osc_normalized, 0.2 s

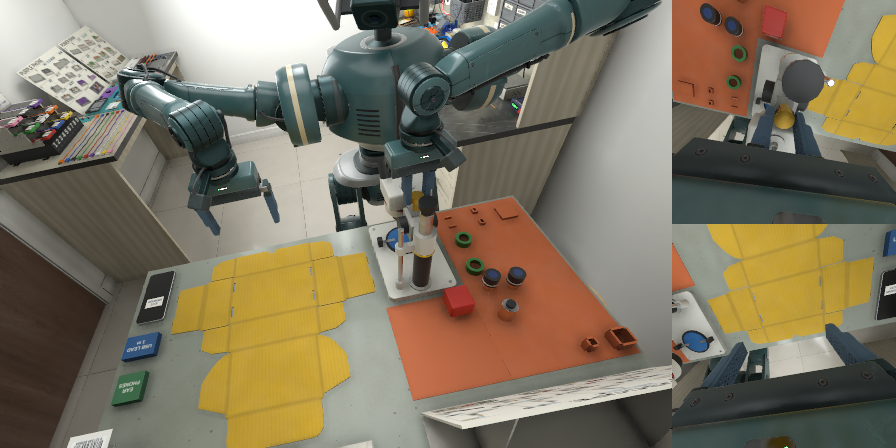R 320 -358 246, 0 0 -100, 0 -100 0, 110. L 339 -19 239, 1 0 -100, 4 -100 0, 27. Base. Camera 775 -187 667, -69 0 -73, 15 98 -14

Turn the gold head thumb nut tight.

[0.000, 0.000, 0.000, 0.000, 0.000, 0.000, -1.00, 0.001, -0.002, -0.001, 0.013, -0.008, -0.665, 0.68, 0.000, 0.000, 0.000]
